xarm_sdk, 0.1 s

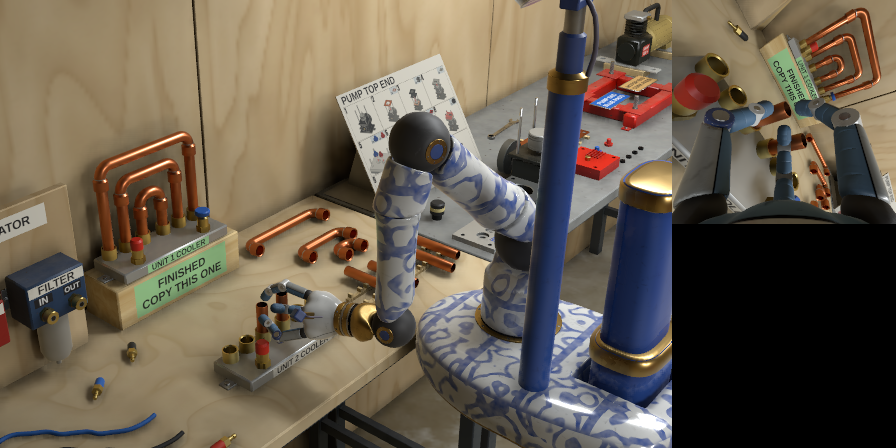R 391 319 96, 97 20 -17, 25 -83 50, 29, tips 0 -22 146, 20 11 146, -19 11 146. Base. Camera -665 1375 1053, 57 -67 -47, -76 -65 0
arm.set_servo_cartesian([390.8, 318.6, 96.4, 108.4, -58.3, 85.7])
arm.set_gripper_position(173)
arm.move_thumb(0.0, -22.4, 145.8)
arm.move_index(20.0, 11.5, 145.9)
arm.move_middle(-19.0, 11.2, 145.7)
base.move(0.0, 0.0, 0.0)

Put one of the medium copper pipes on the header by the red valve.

arm.set_servo_cartesian([380.5, 312.7, 112.5, 111.6, -52.2, 83.4])
arm.set_gripper_position(340)
arm.move_thumb(0.0, -38.8, 146.4)
arm.move_index(34.3, 19.6, 146.4)
arm.move_middle(-33.8, 19.4, 146.3)
base.move(0.0, 0.1, 0.0)
